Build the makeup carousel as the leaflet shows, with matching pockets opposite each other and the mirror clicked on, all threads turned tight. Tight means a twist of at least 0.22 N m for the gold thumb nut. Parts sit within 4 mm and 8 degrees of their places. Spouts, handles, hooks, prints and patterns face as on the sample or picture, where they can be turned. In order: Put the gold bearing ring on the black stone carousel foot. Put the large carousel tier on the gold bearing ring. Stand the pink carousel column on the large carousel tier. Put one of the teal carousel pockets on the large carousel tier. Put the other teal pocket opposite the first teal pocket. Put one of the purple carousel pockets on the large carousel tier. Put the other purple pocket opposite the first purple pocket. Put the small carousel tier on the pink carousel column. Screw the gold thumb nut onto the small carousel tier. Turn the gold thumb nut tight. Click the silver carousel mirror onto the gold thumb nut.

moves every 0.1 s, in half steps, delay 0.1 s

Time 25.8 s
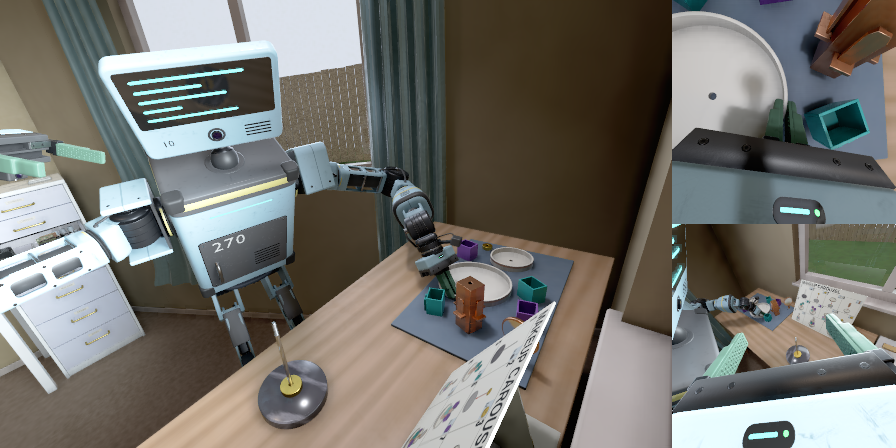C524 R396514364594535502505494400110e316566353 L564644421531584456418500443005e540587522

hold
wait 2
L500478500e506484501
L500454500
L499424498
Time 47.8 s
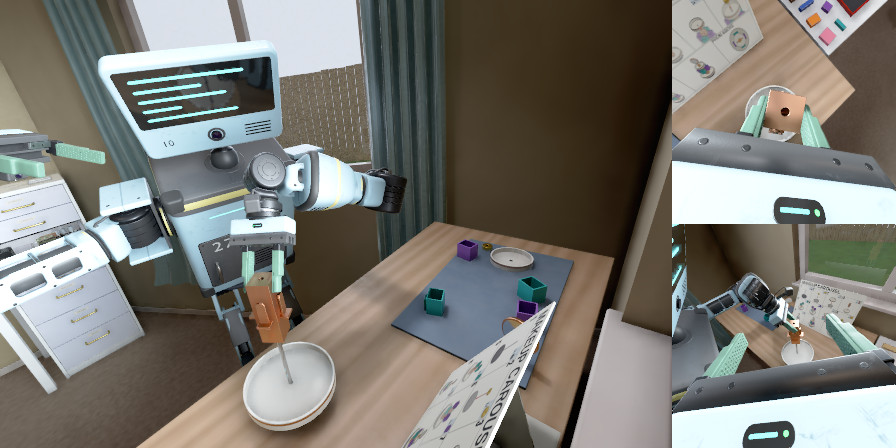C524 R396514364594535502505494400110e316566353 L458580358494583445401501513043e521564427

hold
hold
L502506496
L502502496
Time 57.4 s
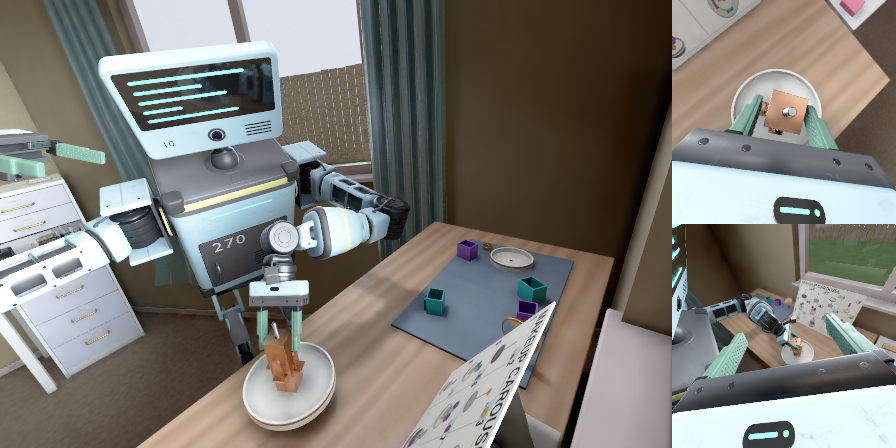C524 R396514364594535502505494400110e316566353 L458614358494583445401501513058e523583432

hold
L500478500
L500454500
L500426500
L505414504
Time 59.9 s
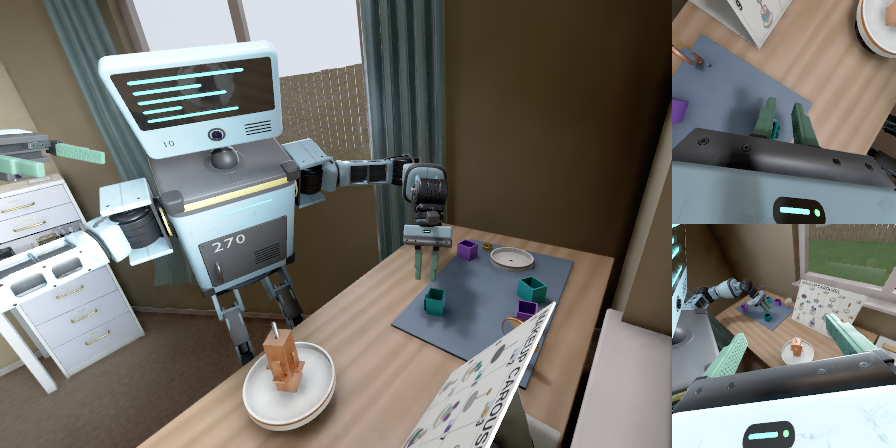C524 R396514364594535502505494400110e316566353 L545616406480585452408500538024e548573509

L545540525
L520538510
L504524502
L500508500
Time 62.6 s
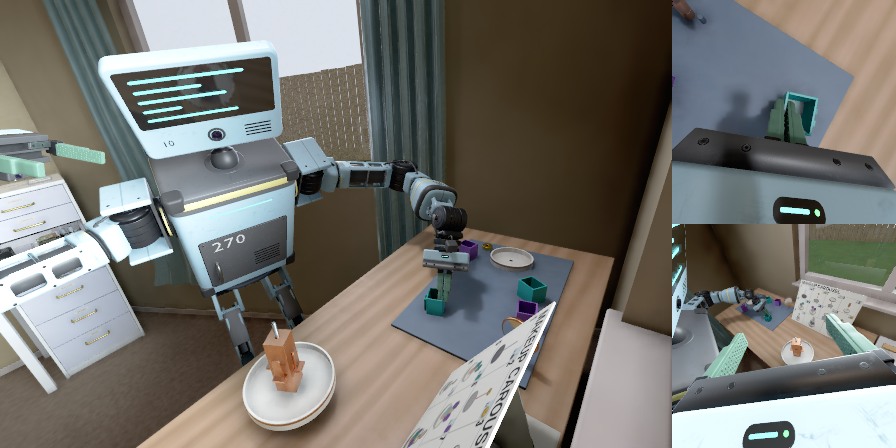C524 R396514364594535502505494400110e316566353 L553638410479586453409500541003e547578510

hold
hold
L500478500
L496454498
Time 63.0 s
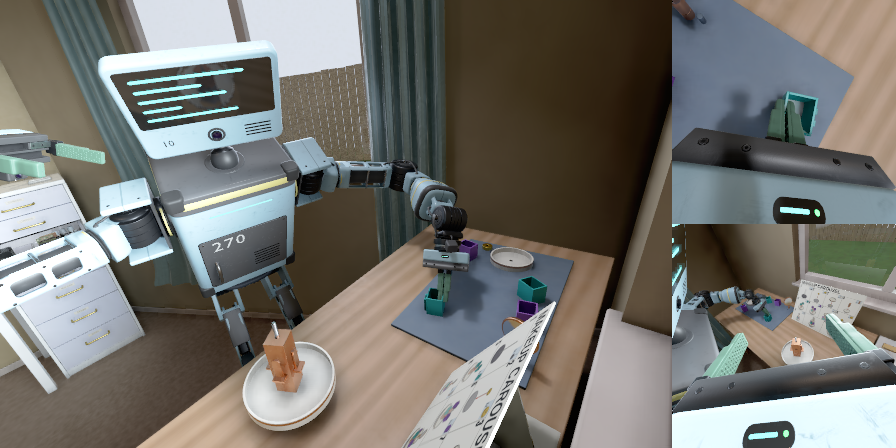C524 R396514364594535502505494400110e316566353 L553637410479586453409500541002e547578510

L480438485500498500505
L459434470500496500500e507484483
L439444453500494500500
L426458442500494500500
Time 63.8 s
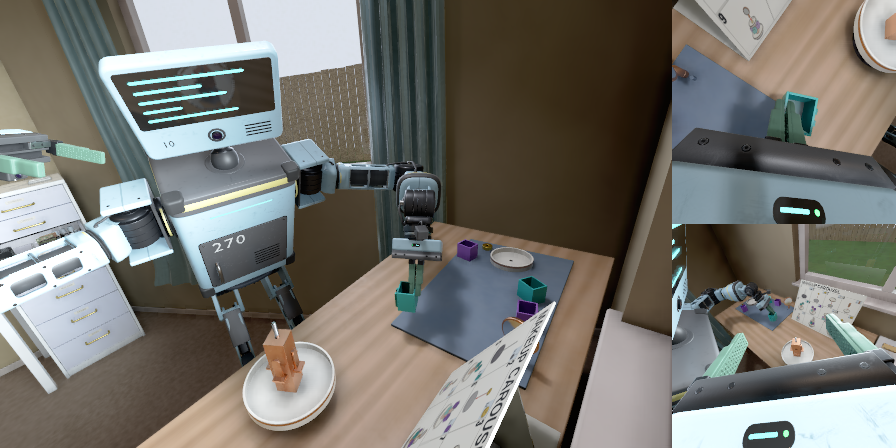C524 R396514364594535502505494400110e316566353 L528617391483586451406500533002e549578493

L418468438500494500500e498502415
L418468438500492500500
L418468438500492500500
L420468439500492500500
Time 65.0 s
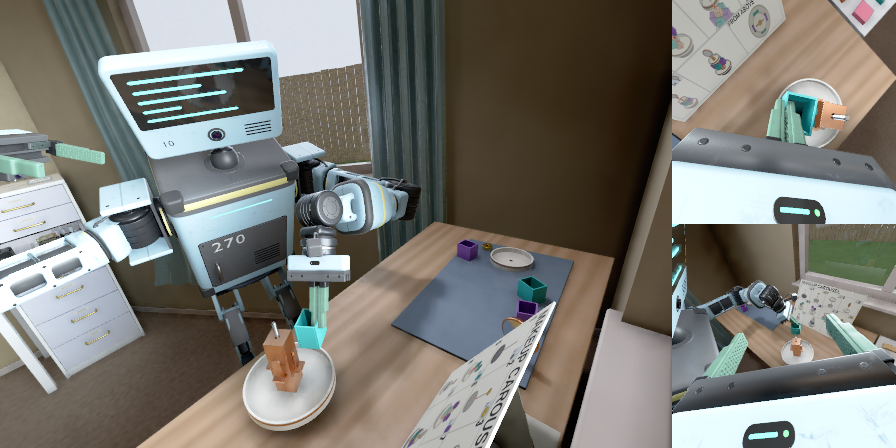C524 R396515364594535502505494400110e316566353 L478601354491586449402501520002e531575439

L488520501
L497506502500500500500
hold
L500500500
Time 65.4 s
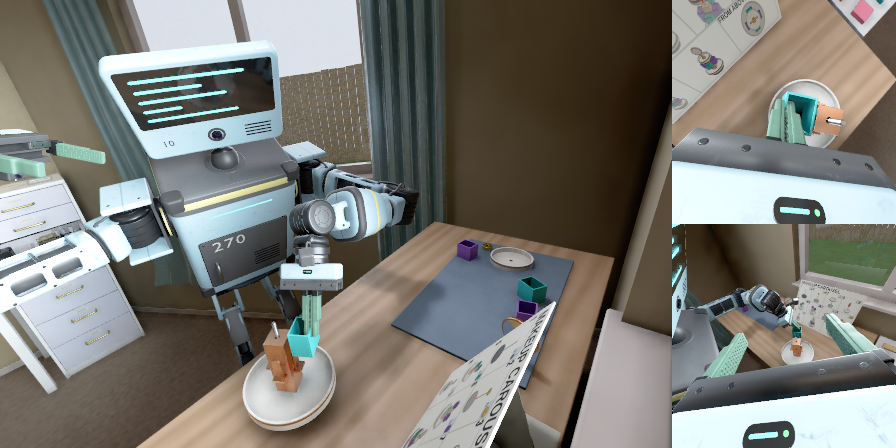C524 R396514364594535502505494400110e316566353 L476604354491586449402501519002e531577438

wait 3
L492510503
L488520504500498500500
L490524503
L496520501
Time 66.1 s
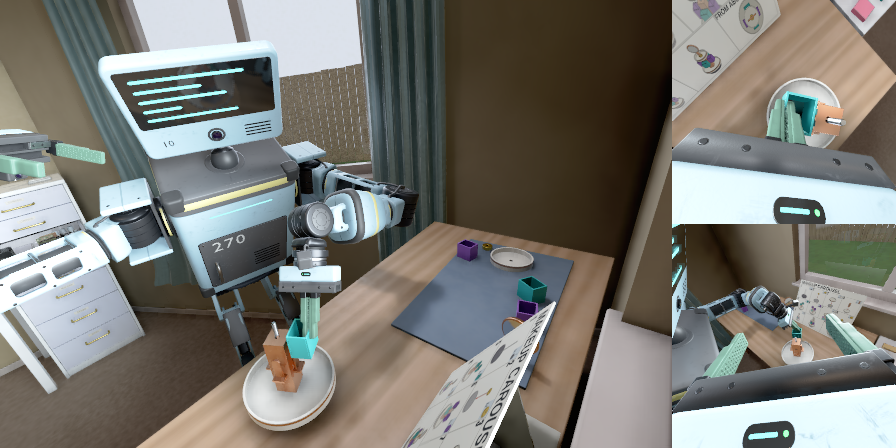C524 R396514364594535502505494400110e316566353 L475607355491586449402501518002e530579438

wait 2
L500500500
hold
L500502500
L500512500
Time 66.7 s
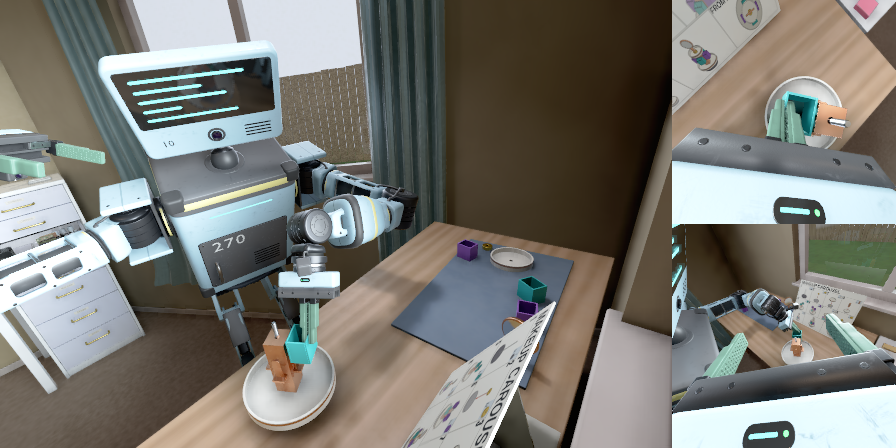C524 R396514364594535502505494400110e316566353 L474609355492586449402501518002e530580438

L500526500
L500534500
L500534500
L500528500
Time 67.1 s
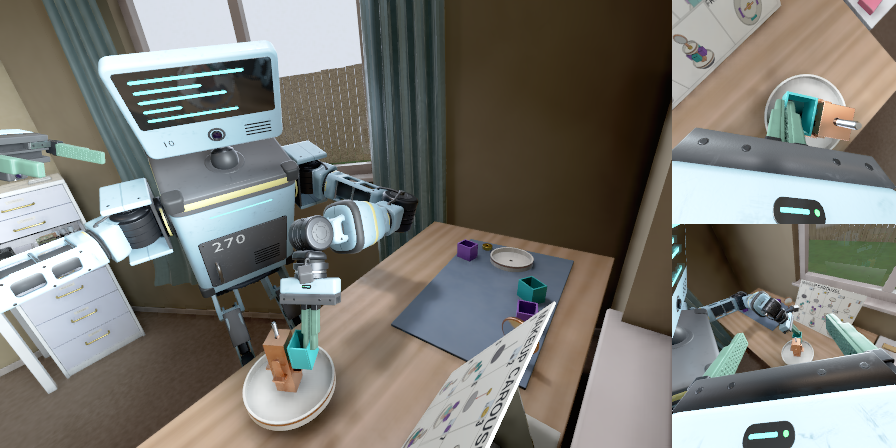C524 R396514364594535502505494400110e316566353 L474614355492586449402501518002e530583439

L500522500
L500512500
hold
hold
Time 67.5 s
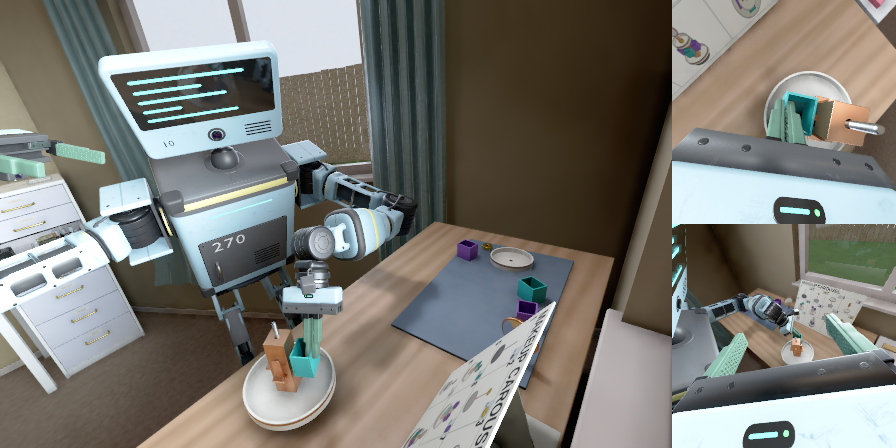C524 R396514364594535502505494400110e316566353 L475618355491586449402501518002e530585440

L500502500500500500516
hold
hold
hold
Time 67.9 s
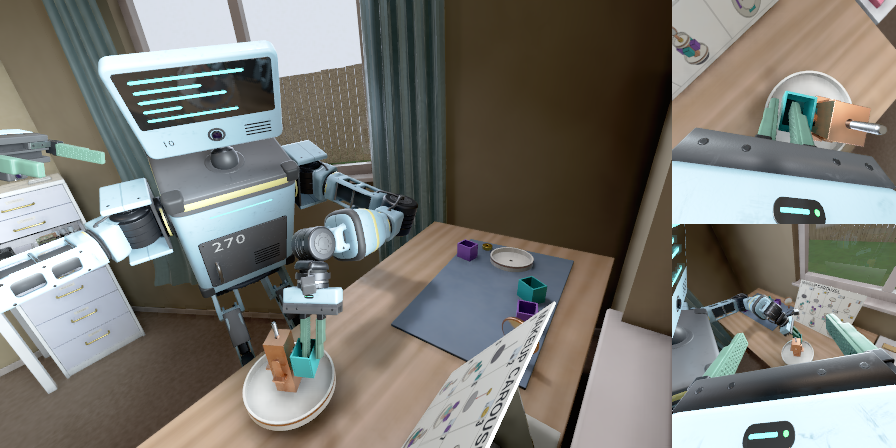C524 R396514364594535502505494400110e316566353 L475618355491586449402501518018e530585440

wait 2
L500478500
L501456502
L510430500e507456493
L523422501
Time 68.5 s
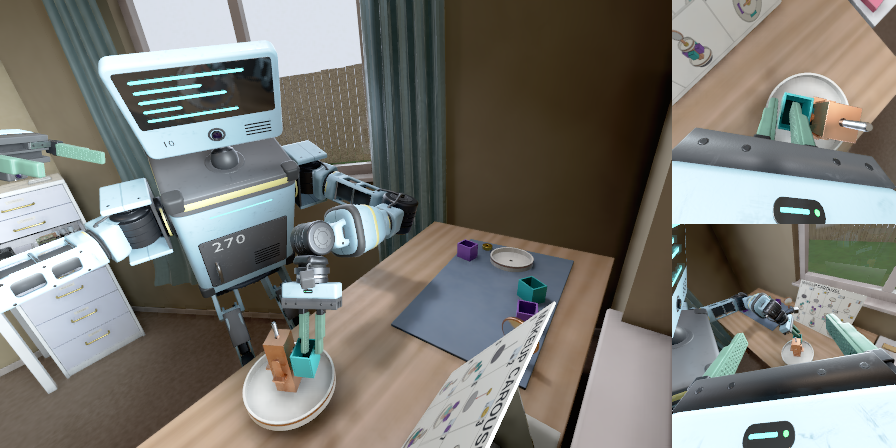C524 R396514364594535502505494400110e316566353 L475612355491586449402501518018e530580439

L553436512500496500500
L577468526500494500500
L593492537498492501500
L595508540497492500504
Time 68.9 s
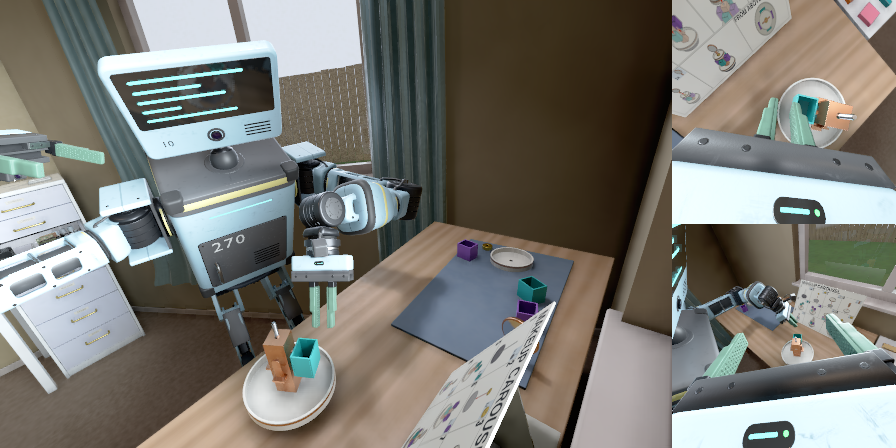C524 R396514364594535502505494400110e316566353 L487601359493585448401501515018e538576448

L594514541499492498500
L594514541500492500500
L596514542498490501500e530496579
L596514542498490501500
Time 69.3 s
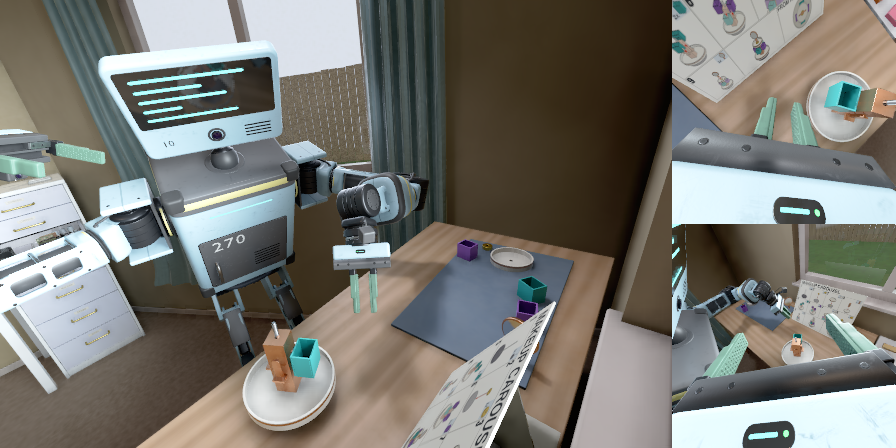C524 R396514364594535502505494400110e316566353 L508603368496585447400501509022e545577465

L595514543499490498500
L595514543499492498500
L595516543500492500500
L596512542498490501500
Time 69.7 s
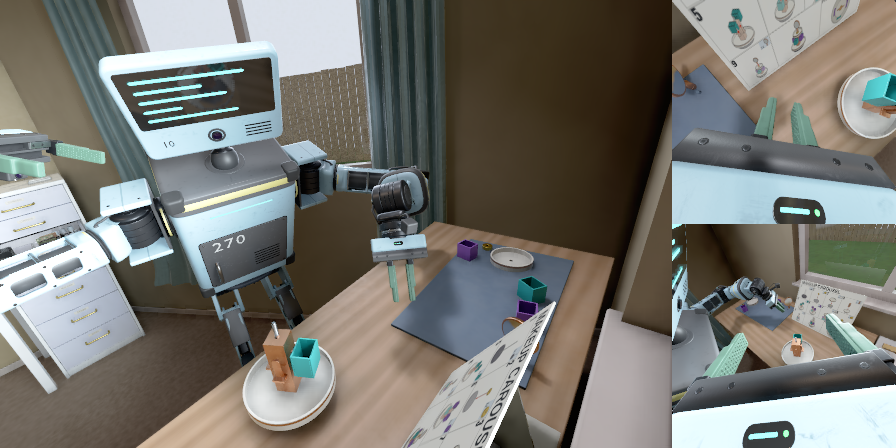C524 R396514364594535502505494400110e316566353 L528606377499584446400501502022e549577481

L595514540497490500500
L595514540499492498500
L596514542499492498500
L596514542498490501500
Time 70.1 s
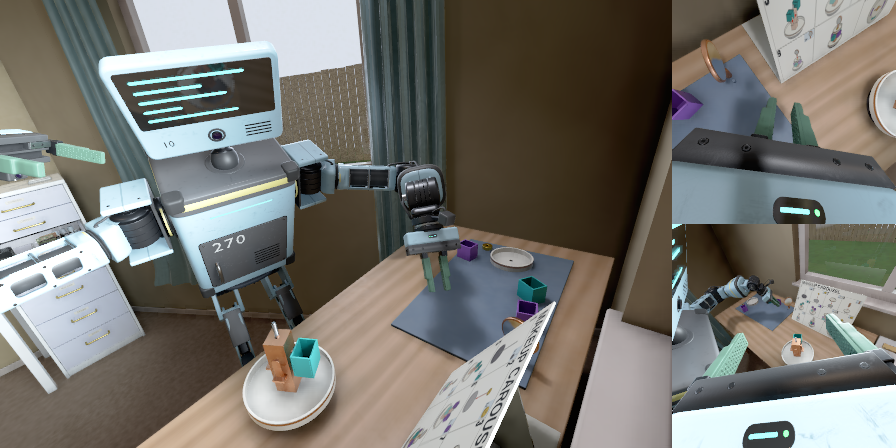C524 R396514364594535502505494400110e316566353 L549609386503583445400501496022e549576494

L595514543498490501500e499488543
L595514543499490498500e498486536
L596512542499490498500
L594514541497492500500
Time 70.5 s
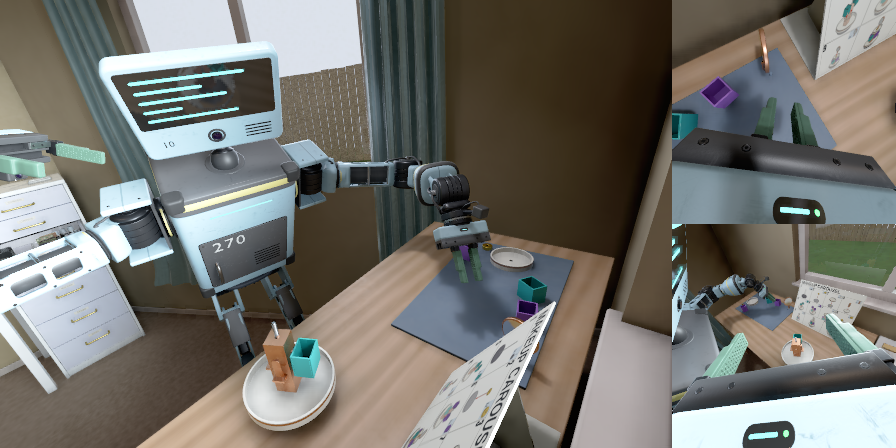C524 R396514364594535502505494400110e316566353 L569612395507583444401501489022e549574501

L594514541497492500500
L596514542497490500500
L596514542500490500500
L594516541500490500500
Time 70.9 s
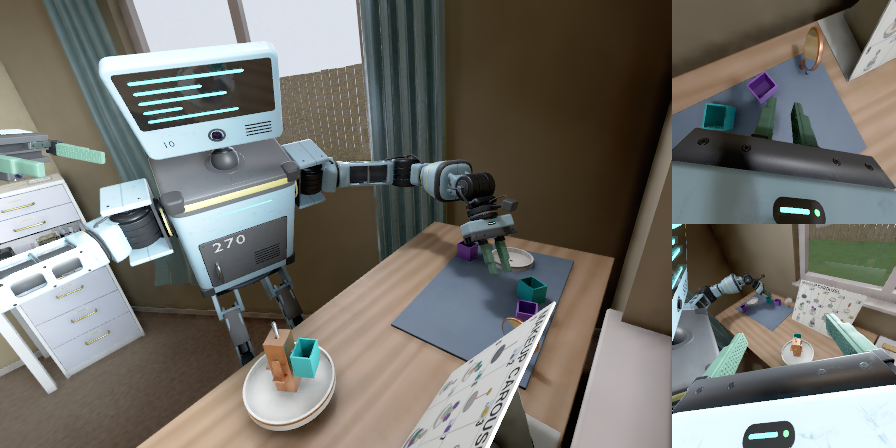C524 R396514364594535502505494400110e316566353 L590615404510582443402500482022e549574504

L586520537499492498500
L572528532499494498500
L546534519500496500500
L521534509
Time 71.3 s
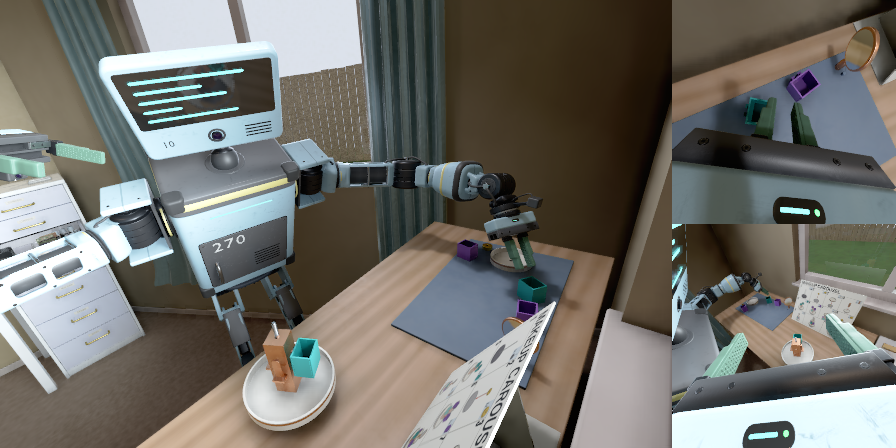C524 R396514364594535502505494400110e316566353 L607620412513581443403500477022e549576501

L504522502
L500506500499498498500
L500500500
L500500500500500500500
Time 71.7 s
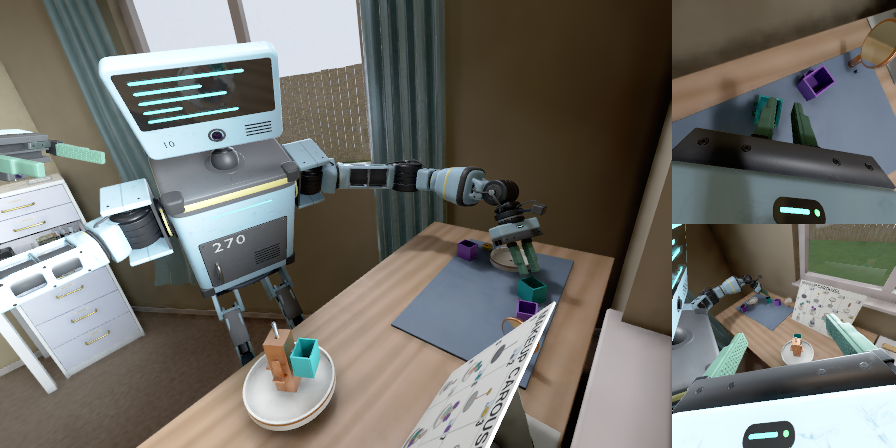C524 R396514364594535502505494400110e316566353 L608624412514581443403500476022e549577501

hold
hold
hold
L498516501
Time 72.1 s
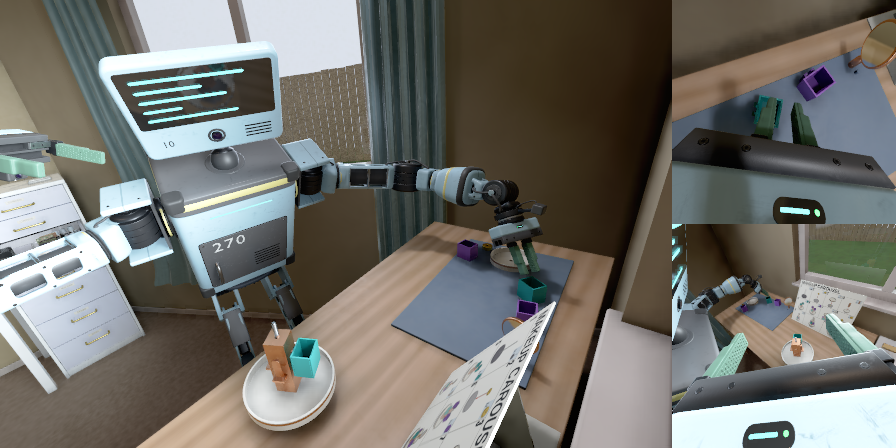C524 R396514364594535502505494400110e316566353 L608624412513581443403500477022e549577501

L498534501
L500548500
L500552500
L500546500
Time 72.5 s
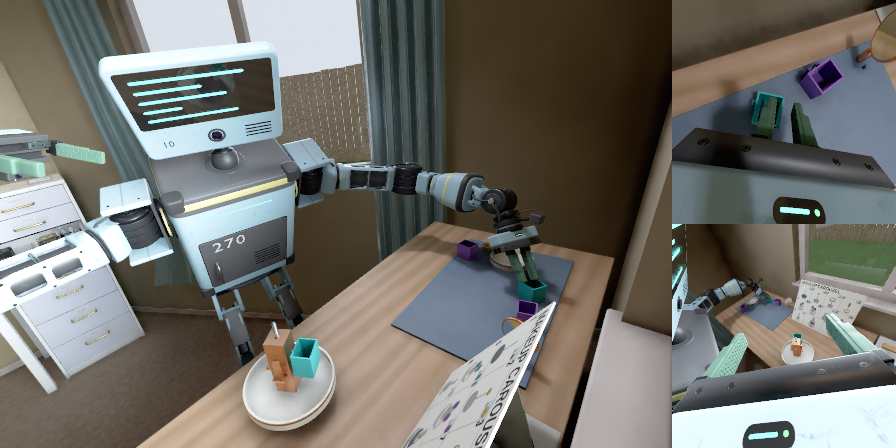C524 R396514364594535502505494400110e316566353 L608633413513581443403500477022e548580500

L500534500
L500518500
hold
hold
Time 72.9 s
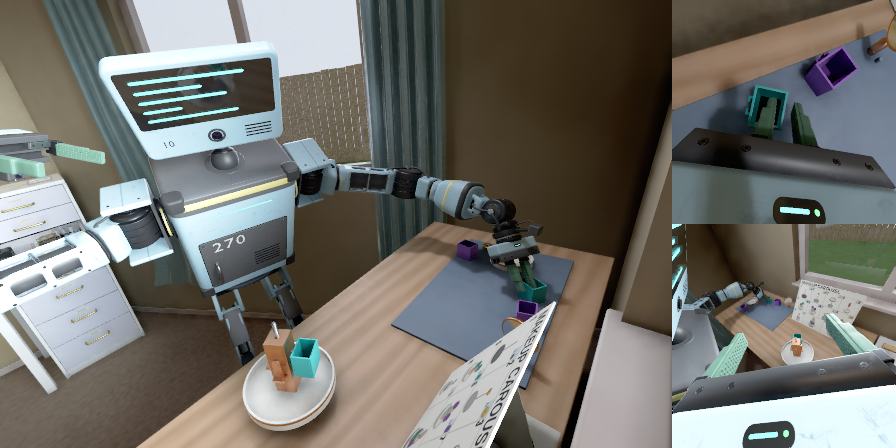C524 R396514364594535502505494400110e316566353 L608638412513581443403500477022e548582499

L500500500500500500495
hold
hold
L500500500500500500495
hold
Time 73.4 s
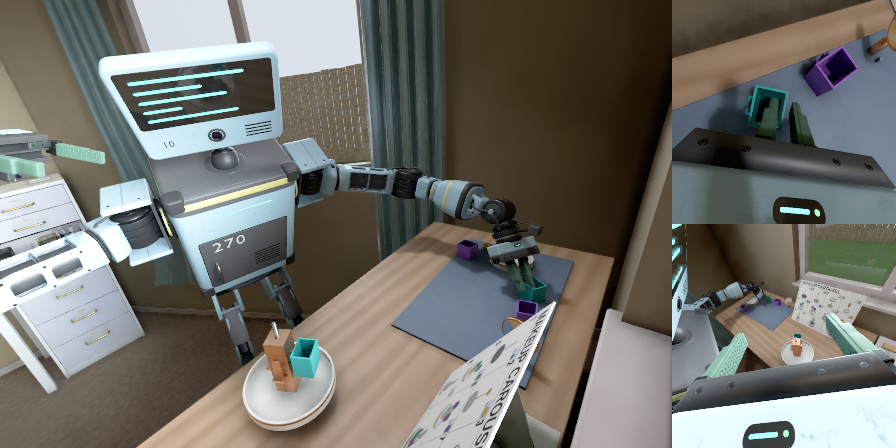C524 R396514364594535502505494400110e316566353 L608638412514581443403500477012e548582499

L500500500500500500497
hold
L500500500500500500497
hold
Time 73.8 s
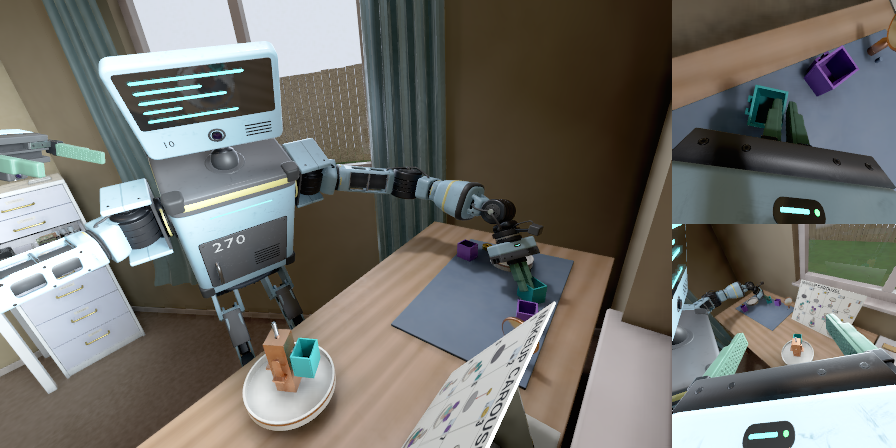C524 R396514364594535502505494400110e316566353 L608638412514581443403500477003e548582499

L500500500500500500497
hold
hold
L500500500500500500505
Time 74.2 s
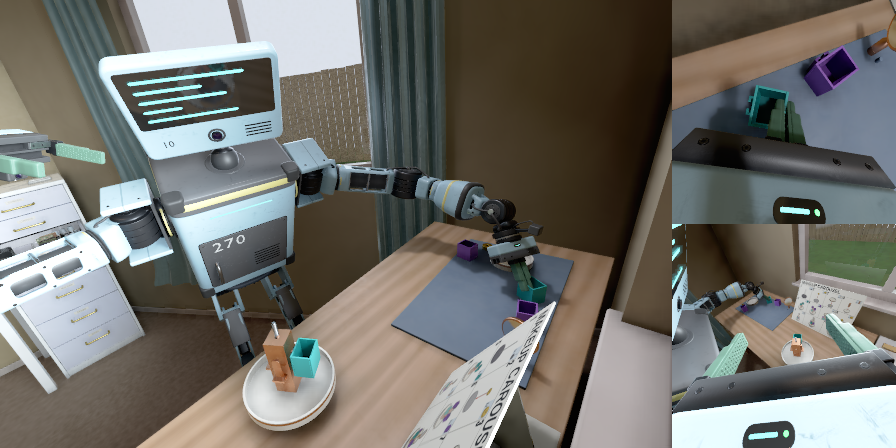C524 R396514364594535502505494400110e316566353 L608638412513581443403500477002e548582499

hold
hold
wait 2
L500478500
L500454500
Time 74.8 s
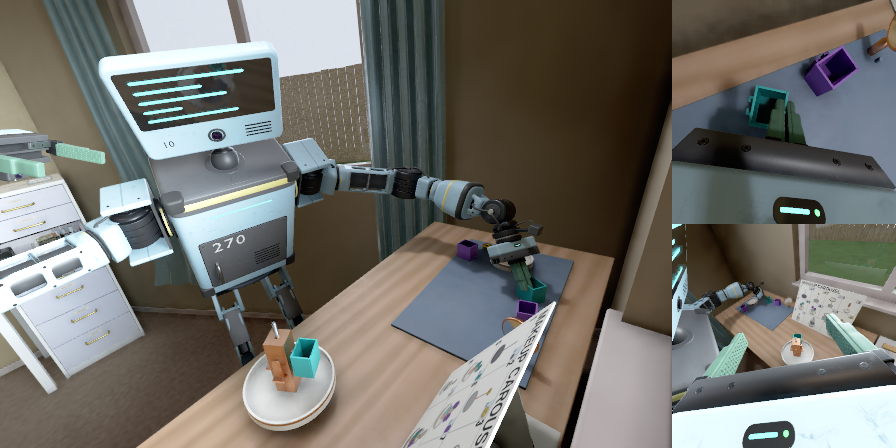C524 R396514364594535502505494400110e316566353 L608637412513581443403500477002e548582499

L496426501
L489410498500502500500e507462513
L481402494
L469402491500502500500
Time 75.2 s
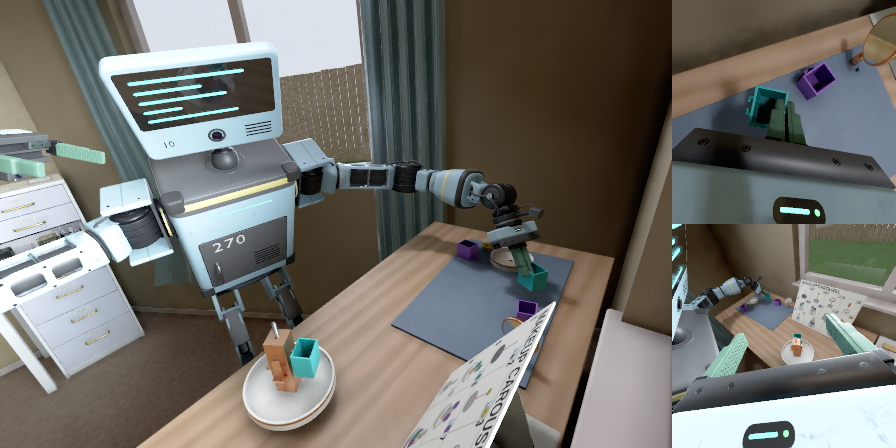C524 R396514364594535502505494400110e316566353 L606621412513581443403500477002e549575502

L448416486500504500500
L428434478501506502500
L410458474501506502500
L403474471500508500500
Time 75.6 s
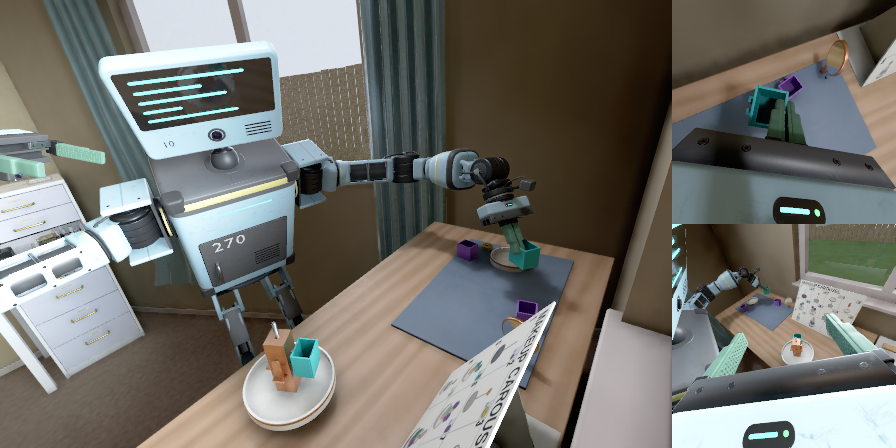C524 R396514364594535502505494400110e316566353 L594604408512581443402500480002e549570506

L400482471498508501500
L400482471498508501500
L397482470500508500500
L397482470500508500500
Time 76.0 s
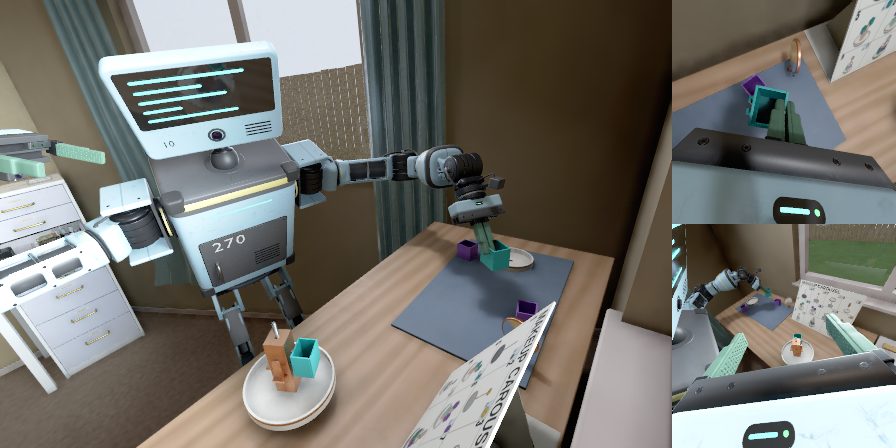C524 R396514364594535502505494400110e316566353 L572600402509581442401500485002e548570507

L397484470501508502500e504494482
L400484471501506502500
L400482471500506500500
L397484470500508500500
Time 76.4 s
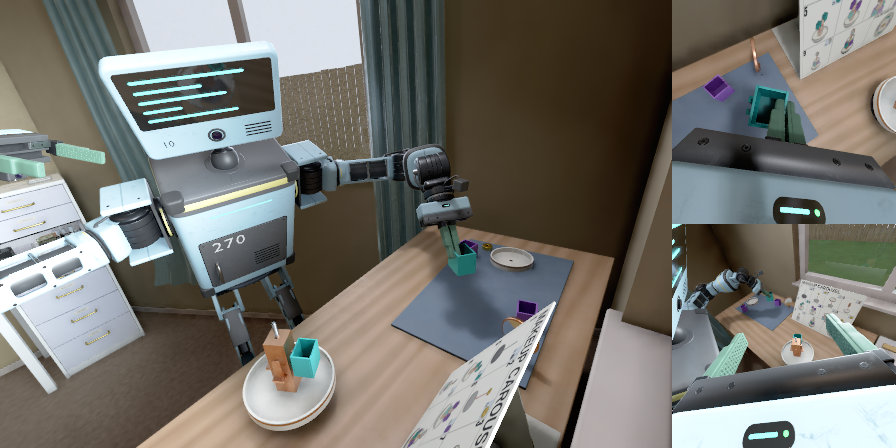C524 R396514364594535502505494400110e316566353 L551596396506581442401500489002e549570502

L397482470500508500500
L400482471500508500500
L400482471498508501500
L397484470498508501500
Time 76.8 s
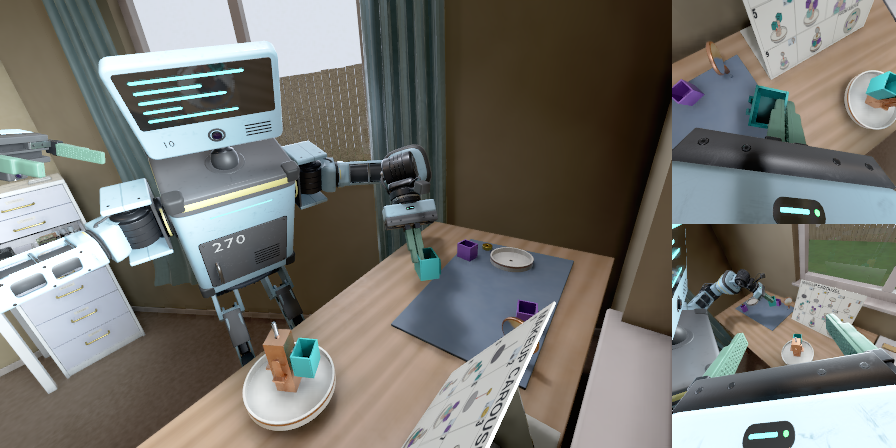C524 R396514364594535502505494400110e316566353 L529593389503581442400501495002e550571490

L399482469500508500500e496494422
L397482470501508502500e491490415
L399482472501508502500e487492416
L400484471500506500500e480492411
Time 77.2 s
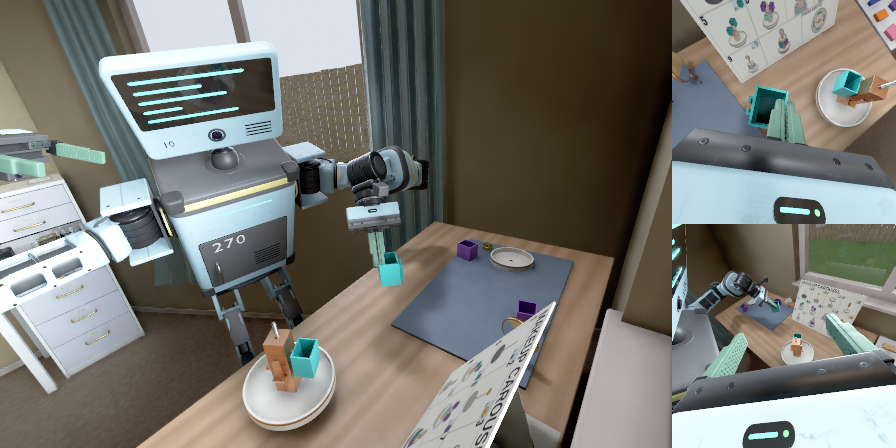C524 R396514364594535502505494400110e316566353 L507589383500581442400500501002e548570472

L400484471500506500500
L399484472500508500500
L399482472500508500500
L399482472500508500500
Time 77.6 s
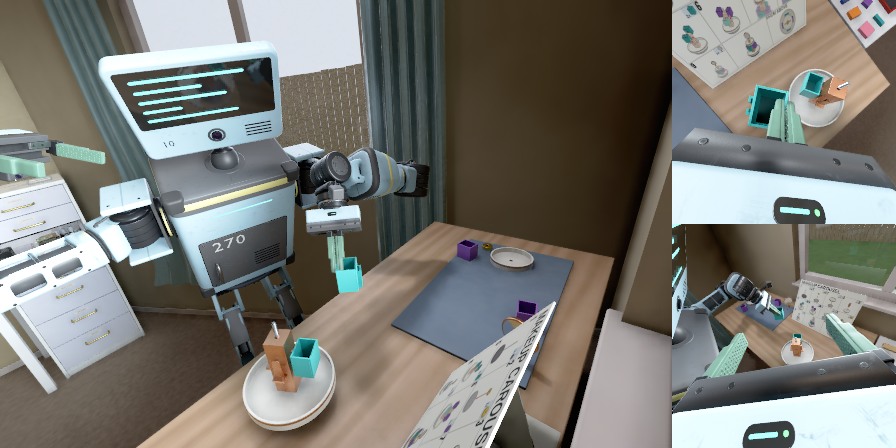C524 R396514364594535502505494400110e316566353 L485585376497581442400501506002e541568452

L397482470500508500500
L399482469498508501500
L400482471498506501500e438470424
L400484473500506500500e433470427
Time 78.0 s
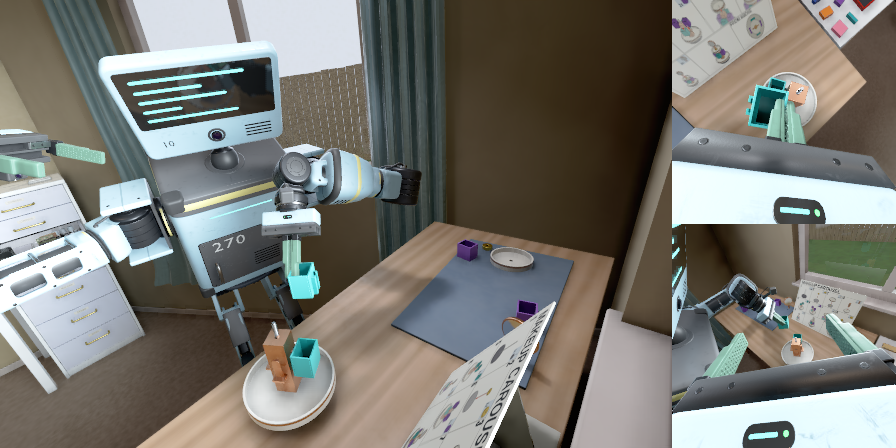C524 R396514364594535502505494400110e316566353 L463582370494581442401501511002e528563434

L400492473500508500500
L404508473500508500500
L424540476498506501500
L446574482498504501500
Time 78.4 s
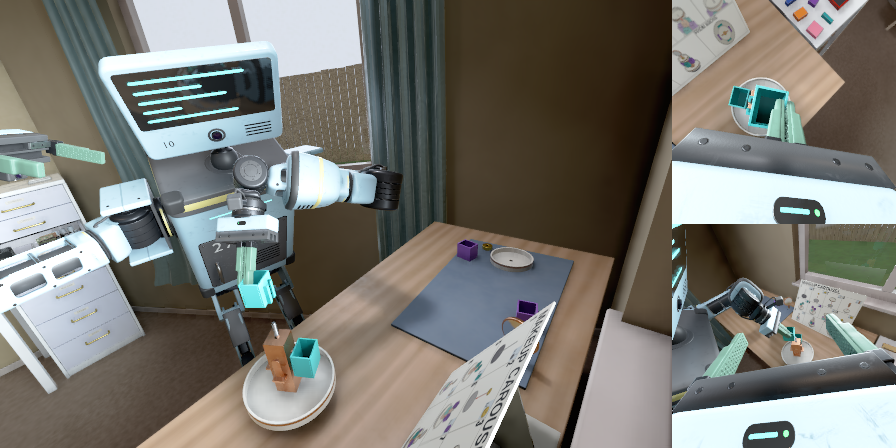C524 R396514364594535502505494400110e316566353 L442582364492581442401501516002e514562421

L473588490
L491586494500502500500
L505566497
L510546497
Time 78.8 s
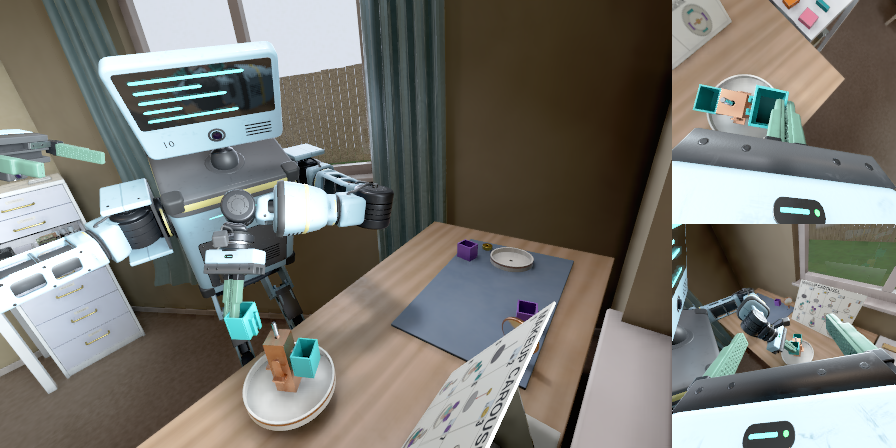C524 R396514364594535502505494400110e316566353 L437600362491581442402501518002e513572421

L509522499
hold
L500500500
hold
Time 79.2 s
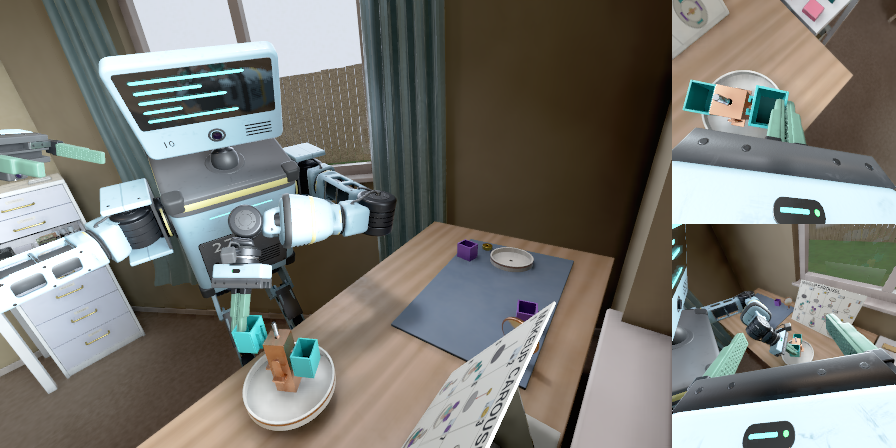C524 R396514364594535502505494400110e316566353 L438604362491581442402501518002e514574422

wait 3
L506508498500502500500
L513516498
L512520499500502500500
L506518501
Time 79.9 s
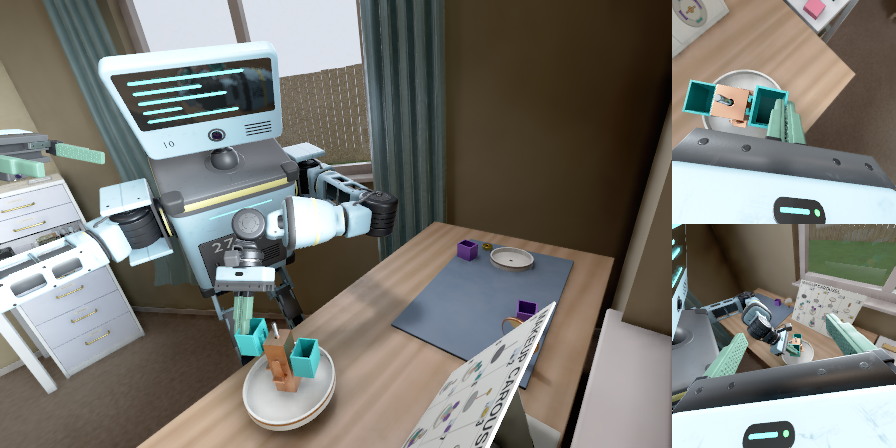C524 R396514364594535502505494400110e316566353 L440607361490581442402501519002e515576423

L500510500
hold
hold
hold
L500512500
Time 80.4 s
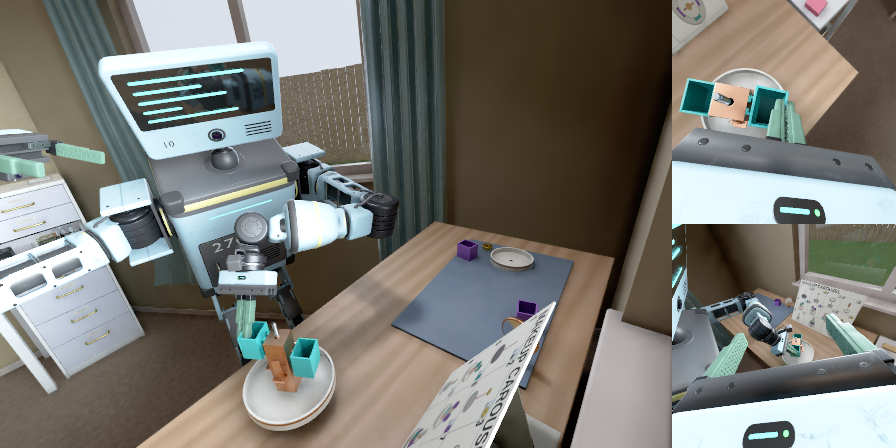C524 R396514364594535502505494400110e316566353 L440608361490581442402502519002e515576424

L500526500e502508503
L500534500
L500534500
L500530500
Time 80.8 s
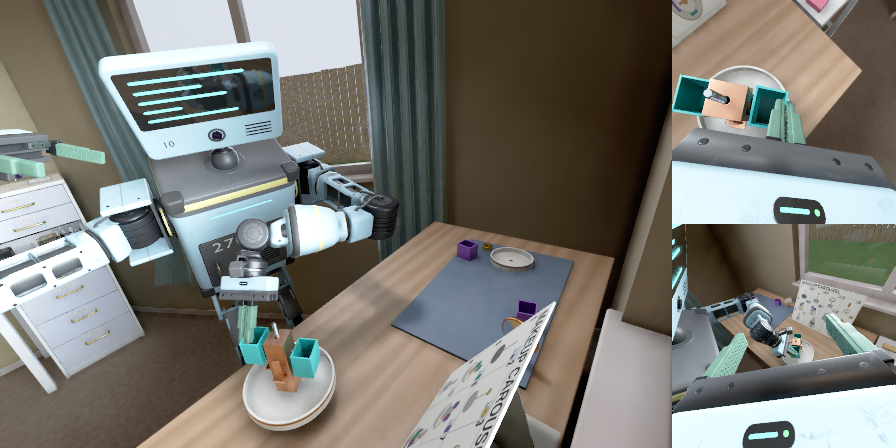C524 R396514364594535502505494400110e316566353 L440614361490581442402502519002e515579424

L502522499
L501512502
L500504500
L500500500
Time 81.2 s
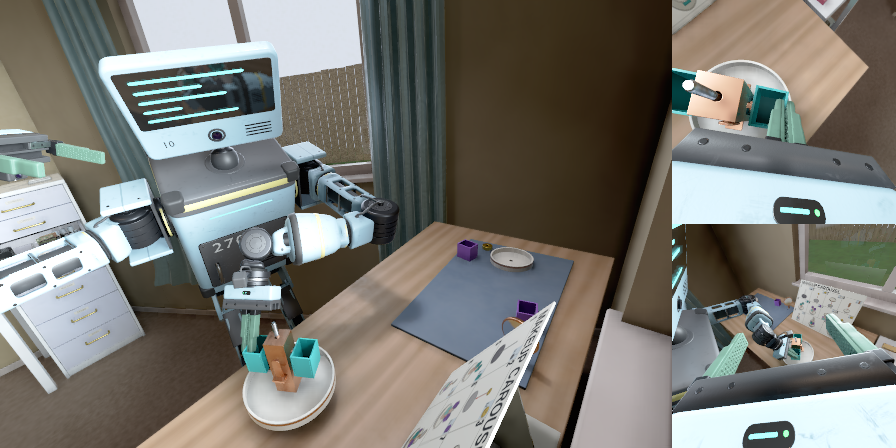C524 R396514364594535502505494400110e316566353 L440618361490581442402502519002e515581425

hold
L500500500500500500516
hold
hold
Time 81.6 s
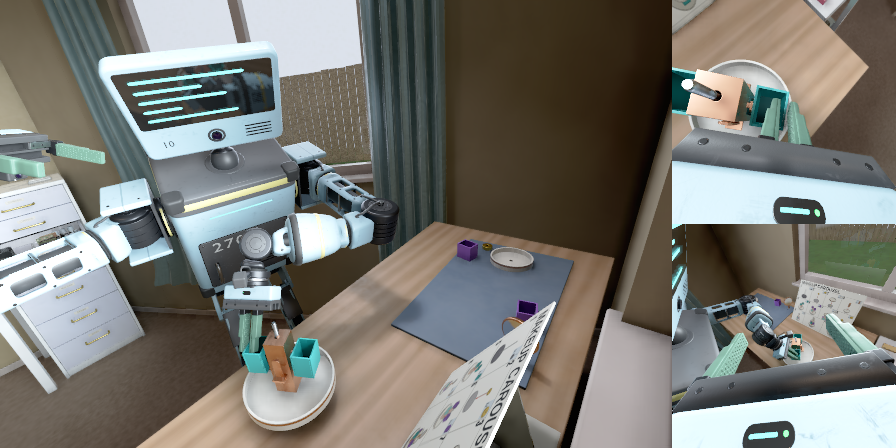C524 R396514364594535502505494400110e316566353 L441618361490581442402502519018e515581425

hold
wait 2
L500478500
L498452501
L491428504
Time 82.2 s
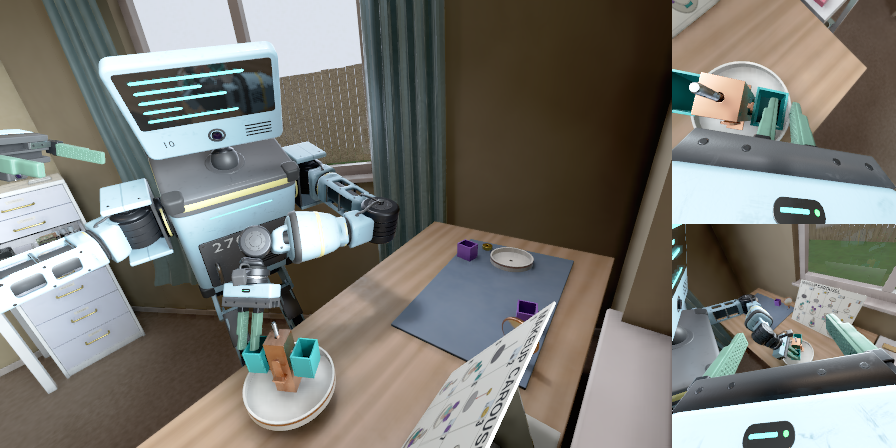C524 R396514364594535502505494400110e316566353 L440613361490581442402502519018e515579424

L491418509500498500500
L529440513500490500500e517462507
L574474518500480500500e546480533
L602498518500476500500e561496550
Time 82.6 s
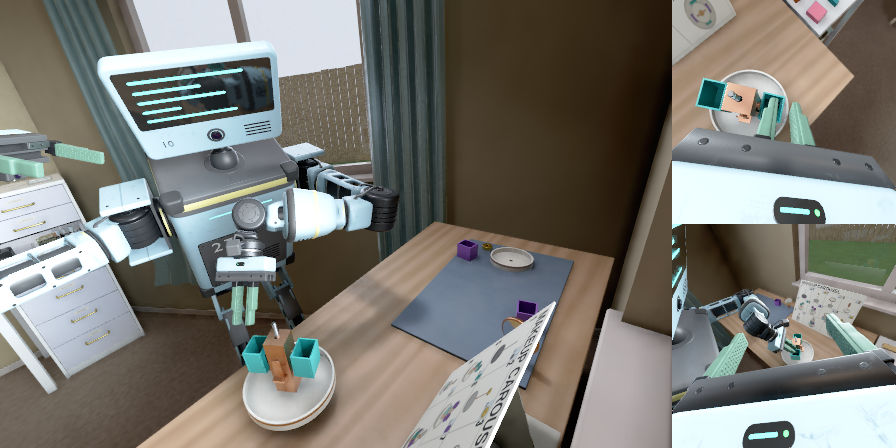C524 R396514364594535502505494400110e316566353 L447600364494581442401502512018e519571426

L607510519500476500540
L609514518500476500540
L609514518500476500540
L609514518500476500536
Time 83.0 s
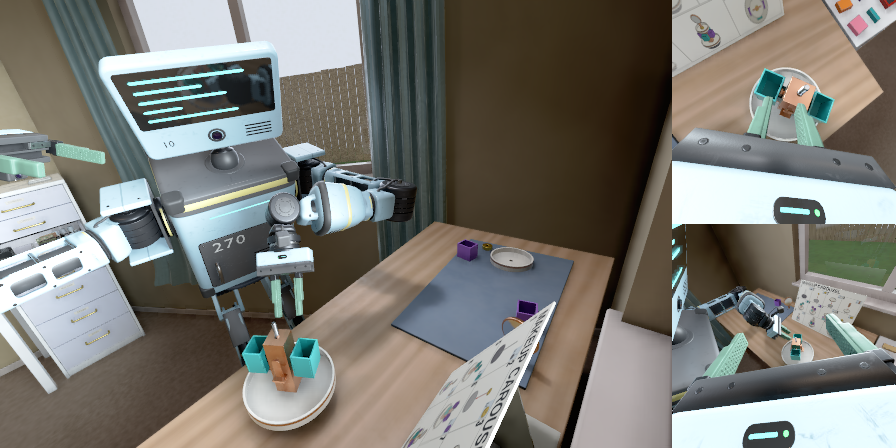C524 R396514364594535502505494400110e316566353 L470603368504581441400501494047e532574439

L609514518500476500500e543502567
L608512516500474500500e542498568
L609512518502474499500
L607514519502476499500
